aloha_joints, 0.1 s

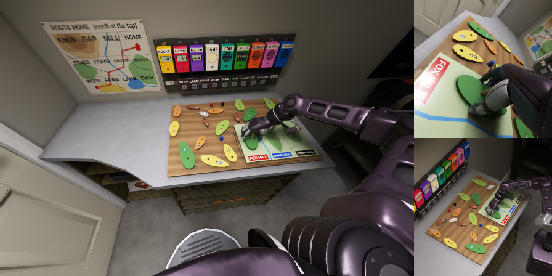R joints 103 78 -121 95 126 -52 -67, 433 -327 43, 0 0 -100, 42 91 0, 49, tips 13 12 107, 22 73 107, 2 75 106, -11 80 102, -23 79 90. Torso joints 607. Base. Head -17 50. Camera 124 -26 504, 62 -19 -77, -29 -96 0
[1.801, 1.366, -2.113, 1.666, 2.203, -0.899, -1.162, 0.61, 0.013, 0.012, 0.107, 0.022, 0.073, 0.107, 0.002, 0.075, 0.106, -0.011, 0.080, 0.102, -0.023, 0.079, 0.090, 0.607, 0.000, 0.000, 0.000, -0.297, 0.871]

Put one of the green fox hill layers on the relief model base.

[1.801, 1.366, -2.112, 1.664, 2.204, -0.900, -1.163, 0.43, 0.013, 0.020, 0.104, 0.021, 0.069, 0.106, 0.001, 0.072, 0.105, -0.010, 0.080, 0.102, -0.024, 0.081, 0.090, 0.607, 0.000, 0.000, 0.000, -0.296, 0.871]
